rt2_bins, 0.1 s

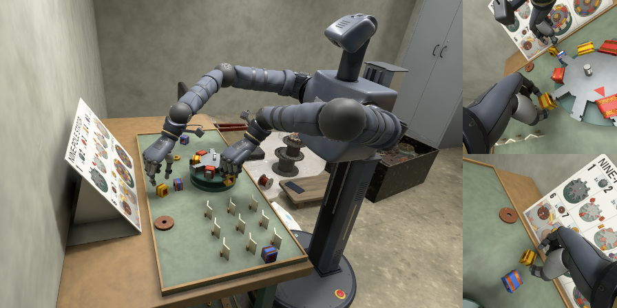R 690 -4 73, 0 1 -100, 84 55 1, 23, tips 15 20 124, 15 73 126, 6 43 74, -10 40 66, -21 39 59. L 476 66 99, 0 0 -100, -99 -16 0, 15, tips 15 -26 124, 15 -67 125, 7 -45 63, -10 -42 56, -22 -42 51. Base. Camera 795 808 628, -34 -81 -48, -93 34 9

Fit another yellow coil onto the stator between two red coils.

0 128 128 125 127 130 130 185 128 128 128 128 128 128 128 128 128 128 128 128 128 128 128 128 127 128 127 126 128 254 128 128 128 128 128 128 128 128 128 128 128 128 128 128 128 128 128 128
